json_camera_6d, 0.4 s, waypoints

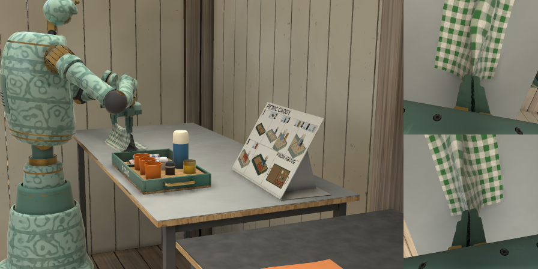R -328 -21 2552, 0 94 33, 91 -14 39, 2. L -429 -62 2766, 10 99 8, -91 13 -41, 2. Base. Camera 556, 0 -98 -19
{"right": {"position": [-0.328, -0.021, 2.552], "rotation": [-0.418, -0.297, 0.859, 0.908, -0.140, 0.394], "gripper": 0.002}, "left": {"position": [-0.429, -0.062, 2.766], "rotation": [0.413, 0.033, -0.910, -0.905, 0.126, -0.406], "gripper": 0.002}, "base": [0.000, 0.000, 0.000]}

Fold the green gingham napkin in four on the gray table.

{"right": {"position": [-0.349, -0.057, 2.541], "rotation": [-0.439, -0.291, 0.850, 0.897, -0.083, 0.435], "gripper": 0.000}, "left": {"position": [-0.448, -0.098, 2.756], "rotation": [0.420, 0.035, -0.907, -0.906, 0.070, -0.417], "gripper": 0.000}, "base": [0.000, 0.001, 0.000]}
